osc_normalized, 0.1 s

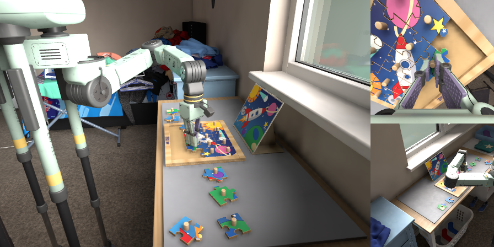R 572 -62 46, 0 0 -100, -79 -62 0, 9. Base. Camera 472 -826 452, 9 91 -41, 99 -11 -3

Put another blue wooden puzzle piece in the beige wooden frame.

[0.000, -0.001, -0.008, 0.000, 0.000, 0.000, 0.89, 0.000, 0.000, 0.000]
